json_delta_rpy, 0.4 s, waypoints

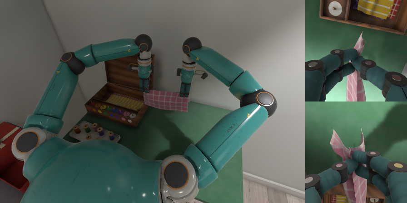R 514 -211 999, 1 1 -100, -100 -1 -1, 0, tips 0 -7 142, 12 3 144, -12 5 144. L 510 -21 1001, 2 1 -100, 100 0 2, 0, tips 0 3 145, 12 -6 146, -12 -8 147. Base. Camera -76 -214 1479, 71 20 -68, 24 -97 -3

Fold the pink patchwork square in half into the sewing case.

{"right": {"position": {"x": 0.3, "y": 2.2, "z": 0.3}, "rotation": {"roll": -0.3, "pitch": 0.2, "yaw": -0.2}, "thumb": {"thumb_x": 0.0, "thumb_y": 18.7, "thumb_z": -11.0}, "index": {"index_x": 0.0, "index_y": -15.7, "index_z": -8.4}, "middle": {"middle_x": 0.0, "middle_y": -13.6, "middle_z": -6.6}}, "left": {"position": {"x": 0.9, "y": 2.2, "z": 0.0}, "rotation": {"roll": 0.2, "pitch": 0.1, "yaw": 0.1}, "thumb": {"thumb_x": 0.0, "thumb_y": -26.6, "thumb_z": -17.4}, "index": {"index_x": 0.0, "index_y": 20.7, "index_z": -11.3}, "middle": {"middle_x": 0.0, "middle_y": 21.2, "middle_z": -10.8}}, "base": {"forward": -0.1, "left": 0.1, "turn_left": 0.0}}
